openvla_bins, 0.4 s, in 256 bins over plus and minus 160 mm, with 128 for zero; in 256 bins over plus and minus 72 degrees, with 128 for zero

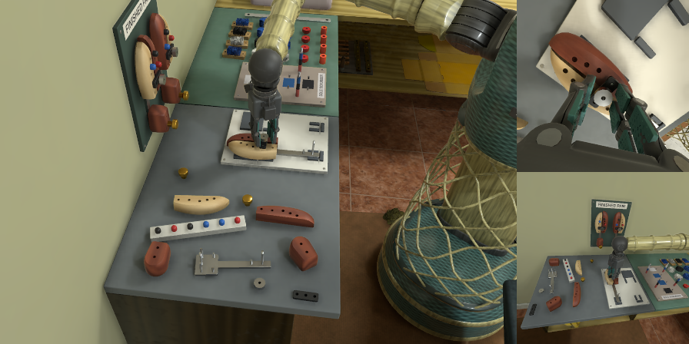R 16 -105 1332, -1 70 71, 95 -21 22, 34. Base. Camera 953, 2 -70 -71

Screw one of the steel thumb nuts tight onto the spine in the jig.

128 127 128 129 74 72 78 128 128 128
